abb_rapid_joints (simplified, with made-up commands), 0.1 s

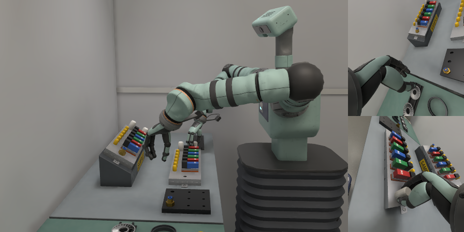R joints 61 86 -86 133 61 -34 38, 352 -220 52, -2 0 -100, 66 75 -2, 19, tips 12 24 104, 18 56 106, 3 54 105. L joints 90 104 -94 107 128 -49 -5, 453 398 218, 0 0 -100, -86 51 0, 25, tips 13 -21 105, 18 -58 105, 3 -58 105. Torso joints 310. Base. Camera 344 1320 549, 7 -97 -22, -100 -7 0
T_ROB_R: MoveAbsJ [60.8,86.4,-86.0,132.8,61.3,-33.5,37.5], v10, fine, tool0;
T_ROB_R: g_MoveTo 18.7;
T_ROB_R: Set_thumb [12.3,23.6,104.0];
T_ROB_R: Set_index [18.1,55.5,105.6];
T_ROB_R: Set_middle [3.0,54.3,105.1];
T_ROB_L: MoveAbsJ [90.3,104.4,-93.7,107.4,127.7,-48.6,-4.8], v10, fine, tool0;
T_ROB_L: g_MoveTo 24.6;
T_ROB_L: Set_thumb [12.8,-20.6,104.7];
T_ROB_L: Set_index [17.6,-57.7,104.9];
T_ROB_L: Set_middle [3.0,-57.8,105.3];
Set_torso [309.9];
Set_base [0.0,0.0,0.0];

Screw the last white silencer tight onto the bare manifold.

T_ROB_R: MoveAbsJ [48.0,82.9,-72.7,139.7,45.7,-58.5,80.7], v600, fine, tool0;
T_ROB_R: g_MoveTo 4.3;
T_ROB_R: Set_thumb [14.9,36.6,100.2];
T_ROB_R: Set_index [17.1,42.8,101.7];
T_ROB_R: Set_middle [3.4,50.0,103.5];
T_ROB_L: MoveAbsJ [90.3,104.6,-93.7,107.6,127.6,-48.6,-4.7], v10, fine, tool0;
T_ROB_L: g_MoveTo 25.0;
T_ROB_L: Set_thumb [13.1,-20.5,103.9];
T_ROB_L: Set_index [17.6,-57.6,104.9];
T_ROB_L: Set_middle [3.0,-58.6,105.3];
Set_base [-0.1,-0.1,0.0];
